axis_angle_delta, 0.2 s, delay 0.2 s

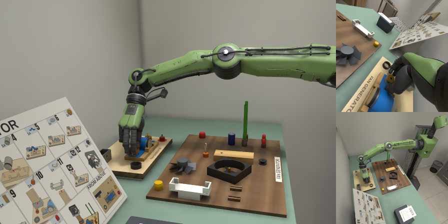R 342 -730 60, 2 -4 -100, 97 24 1, 32, tips 15 23 124, 24 71 125, 7 71 126, -10 40 66. Base. Camera 1083 -176 428, -83 -48 -27, -49 87 -3

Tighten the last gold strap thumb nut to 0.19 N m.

position: -0.1 0.2 0.0; rotation: -0.44 -0.22 0.87 31.8; gripper: 3.2; thumb: 0.0 0.0 0.0; index: 0.0 0.0 0.0; middle: 0.0 0.0 0.0; ring: 0.0 0.0 0.0
base: 0.0 0.0 0.0
